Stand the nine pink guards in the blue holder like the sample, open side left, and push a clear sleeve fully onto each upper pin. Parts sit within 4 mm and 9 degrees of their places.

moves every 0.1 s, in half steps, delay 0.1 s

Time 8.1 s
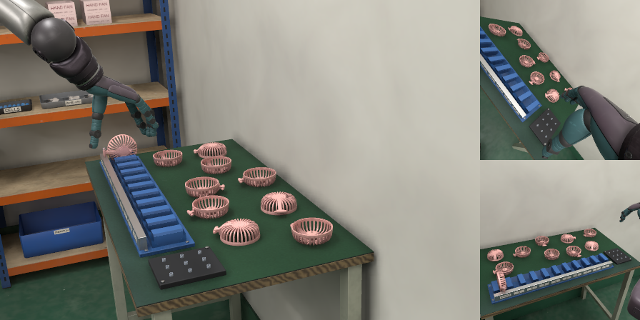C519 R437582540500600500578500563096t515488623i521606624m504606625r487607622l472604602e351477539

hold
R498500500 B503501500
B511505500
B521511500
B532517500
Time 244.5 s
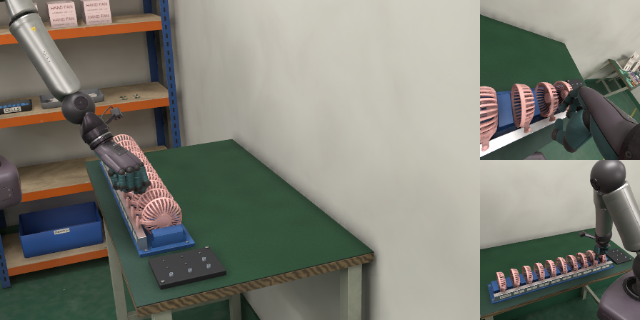C519 R431631578497600502589503455005t517532606i518562608m506544574r491540566l479539559e360506612

R580512366498500498500e626506411
R582518368498500498500e620514408
R588524372498500498500
R593530379
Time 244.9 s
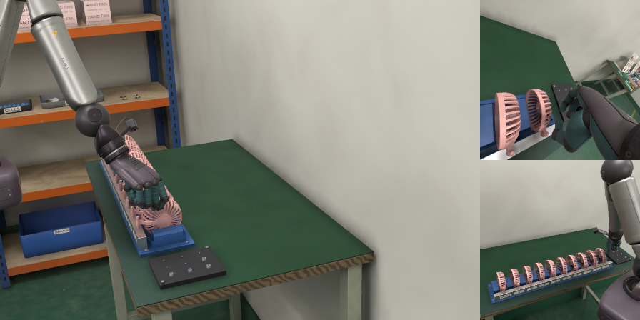C519 R444633557498600501590502456005t517532606i518562608m506544574r491540566l479539559e381506598

R598538386
R605550400498500498500
R609562421
R602568448
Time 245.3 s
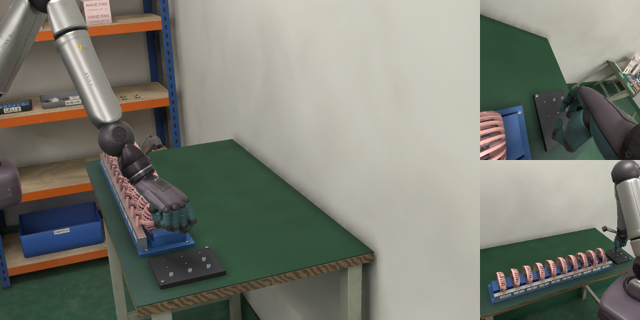C519 R461640540498600501590502456005t517532606i518562608m506544574r491540566l479539559e399512581

R583566474
R555556492
R528542499
R510526501
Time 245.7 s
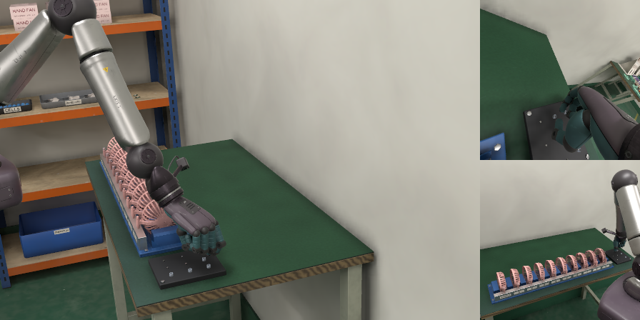C519 R474650535499600500590501456005t517532606i518562608m506544574r491540566l479539559e411523575

hold
hold
hold
hold
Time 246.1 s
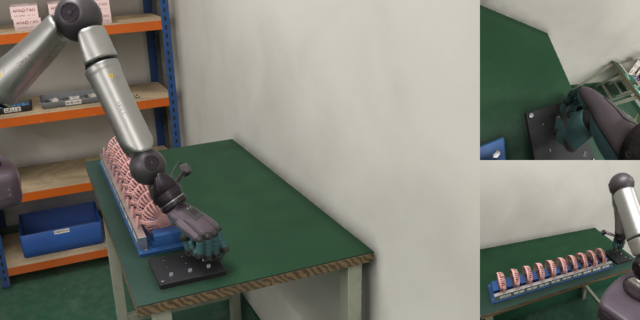C519 R475653535499600500590501456005t517532606i518562608m506544574r491540566l479539559e414526576

hold
hold
hold
R496498502
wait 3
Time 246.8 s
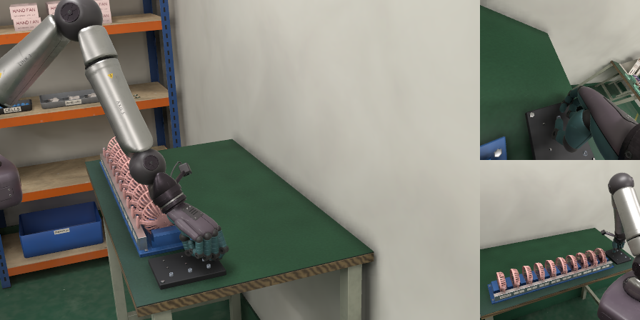C519 R474653536499600500590501456005t517532606i518562608m506544574r491540566l479539559e414527576

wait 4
R498500498500502498500t500505500i500495500
hold
Ri500495500
Ri501495500
Rt501497500i501495500
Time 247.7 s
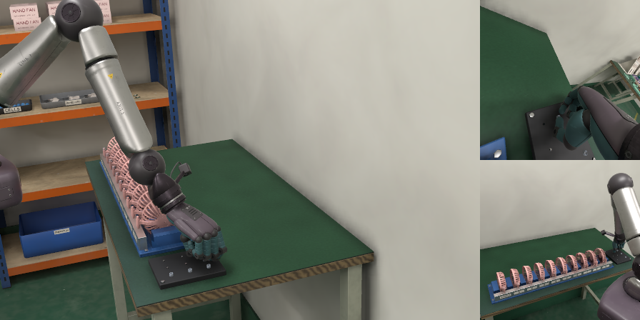C519 R474653535500600500589500455000t517536606i518557608m506544574r491540566l479539559e414527577

Ri501495500
Rt501500499i500499499
Rt500504498i500498498m500500497r499501498l500501498
Rr499500497l501500497
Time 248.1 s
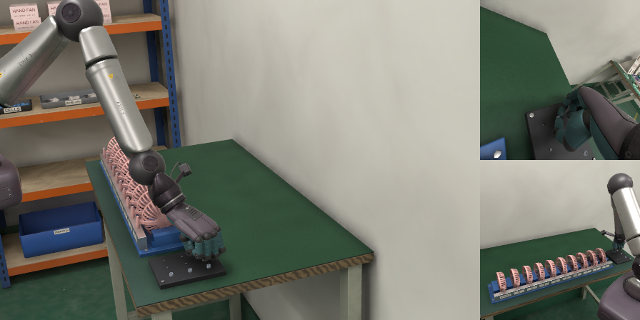C519 R474653535500600500589500455000t518534606i519552608m506544574r491540566l479539559e414527577

Rt500503499m500500497
Rm500500497r500500497l500500498
Rm500500497r500500497l500501498
Rm500500497
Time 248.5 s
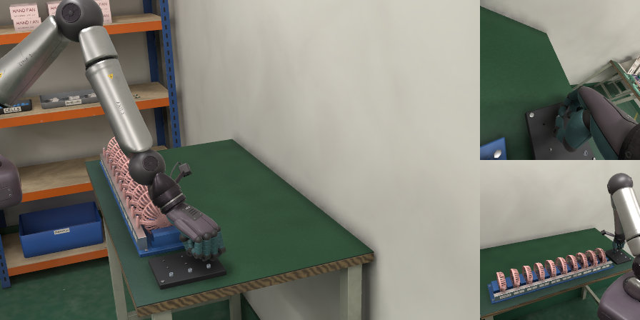C519 R474653535500600500589500455000t518536606i519553607m507544571r490540562l479539556e414527577

hold
Rt500503499m500500498r500501499l500501498
hold
hold
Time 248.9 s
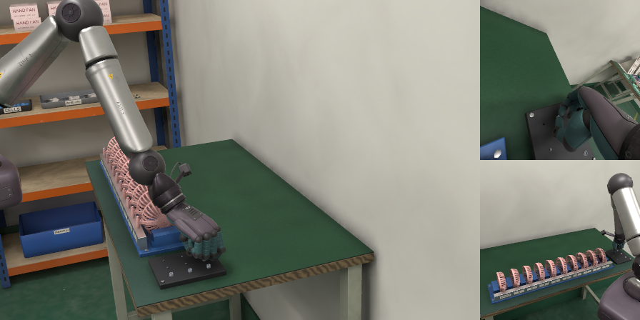C519 R474653535500600500589500455000t518536606i519553607m507544567r490541560l478540554e414527577

hold
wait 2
Ri500497499r500501499l501500501
hold
hold
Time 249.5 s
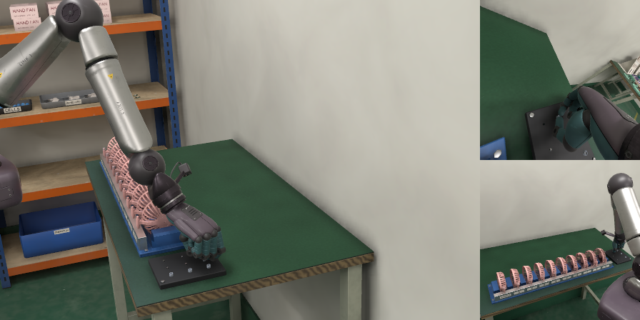C519 R474653535500600500589500455000t518536606i519553608m507544567r490542559l479541554e414527577

hold
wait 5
R498498500
R498496500
R498494500
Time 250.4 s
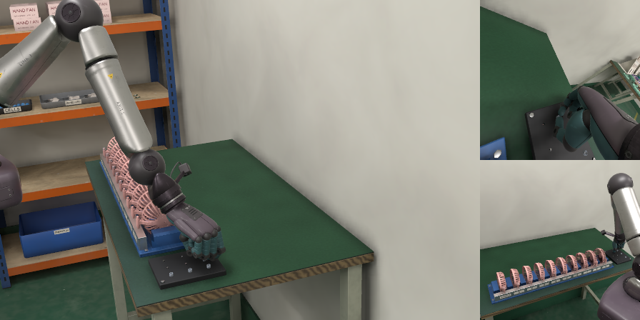C519 R474653535500600500589500455000t518536606i519553608m507544567r490542559l479541554e414527577

R498492500
R498488500
R498486500
R494480499
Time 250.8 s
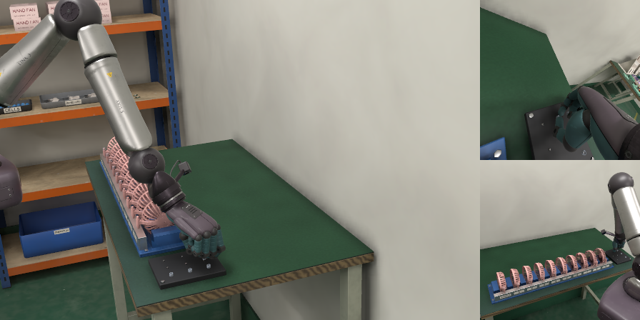C519 R474652535500600500589500455000t517536606i519553608m507544567r490542559l479541554e413526577

R486474499
R470462499
R456452501
R436440517
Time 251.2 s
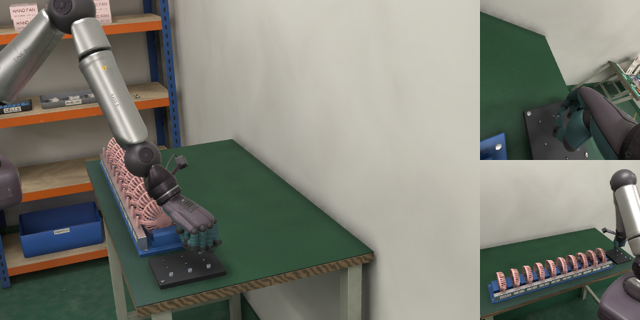C519 R472647535500600500589500455000t517536606i519553608m507544567r490542559l479541554e411522576

R422434534
R412434555
R408442569502500502500
R411452581
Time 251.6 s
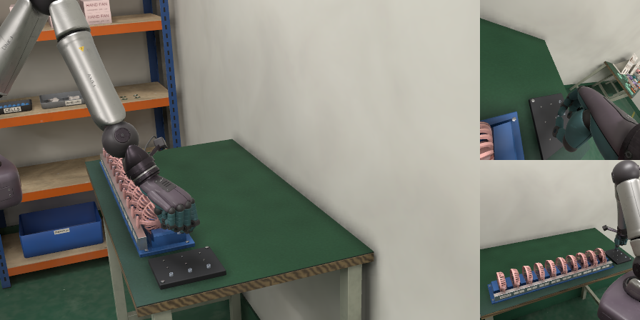C519 R460637541500600500589500455000t517536606i519553608m507544567r490542559l479541554e400513580

R414460590
R417468598502500502500
R421474602
R425480605502500502500
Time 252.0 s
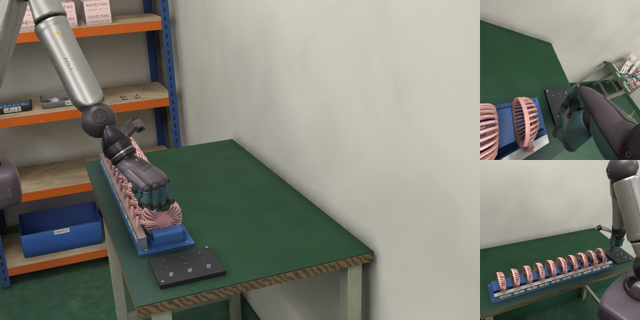C519 R446631556499600501589501455000t517536606i519553608m507544567r490542559l479541554e385505592

R429486607502500502500
R432490612504500502500
R434494614
R438498614
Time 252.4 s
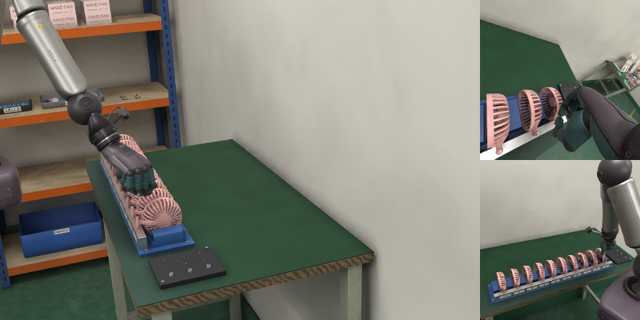C519 R435628573499600502589502455000t517536606i519553608m507544567r490542559l479541554e368504605

R440504614502500502500
R446510617
R452516616502500502500e417526548
R465522605e440528540
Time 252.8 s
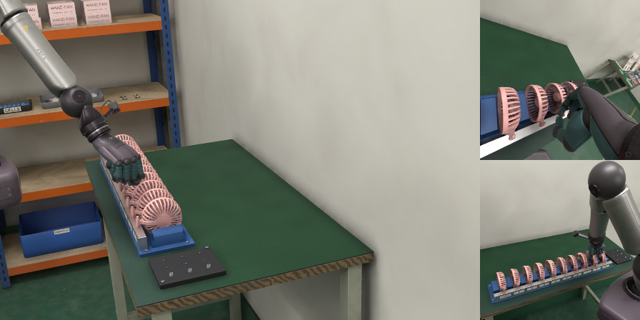C519 R425629592498600503589503455000t518536606i519553608m507544567r490542559l479541554e351507616

R479526586e464526534
R492526559502500502500e487526531
R502524536
R504516519
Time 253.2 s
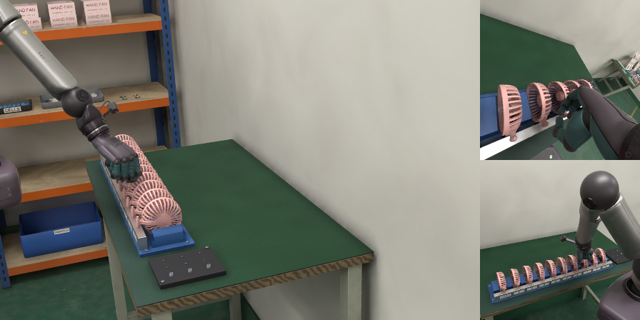C519 R422633606497600503589504455000t518536606i519553608m507544567r490542559l479541554e343511622

R503508506
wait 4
R500500496
hold
hold
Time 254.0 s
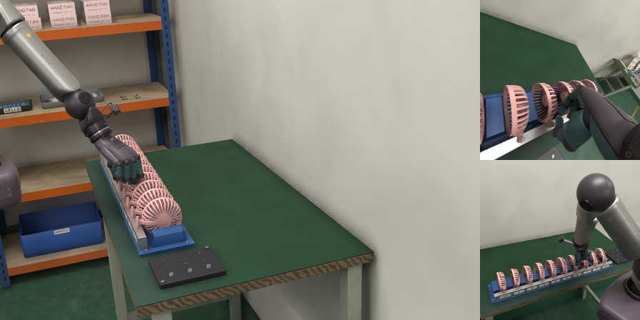C519 R422635608497600504589505455000t517536606i519553608m507544567r490542559l479541554e344513624

R500498496
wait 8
R490504499
R482506500
R482510502
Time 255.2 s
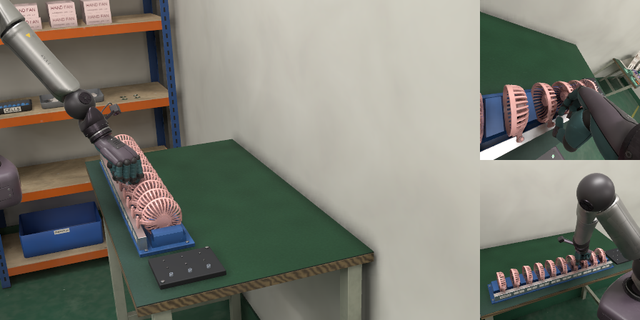C519 R422635608497600504589505455000t517536606i519553608m507544567r490542559l479541554e344513624

R488510501
R494510499
R496510498
R498510498
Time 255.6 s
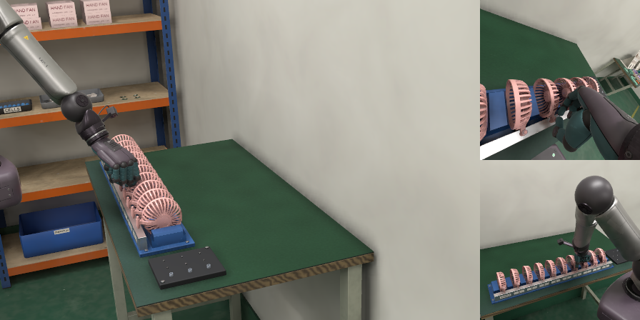C519 R420637608497600504589505455000t517536606i519553608m507544567r490542559l479541554e342514626

R498508498
hold
hold
hold
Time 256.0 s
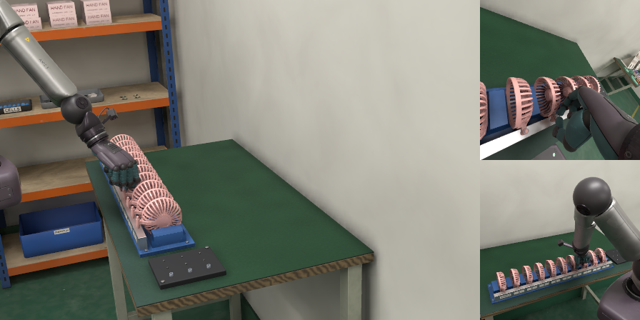C519 R420638608497600504589505455000t517536606i519553608m507544567r490542559l479541554e343515627

R500504498
R500506498
R500506498
R500506498
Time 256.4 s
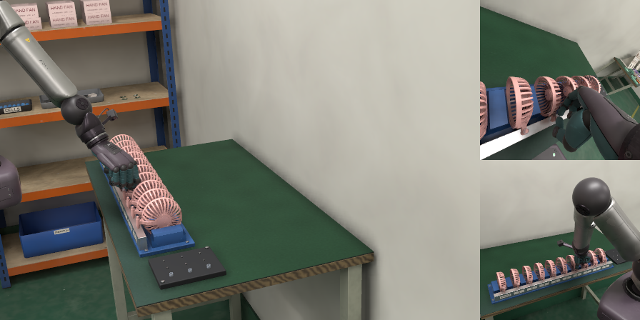C519 R420639608497600504589505455000t517536606i519553608m507544567r490542559l479541554e343516627

R500506498
R500506498
Rl500499500
hold
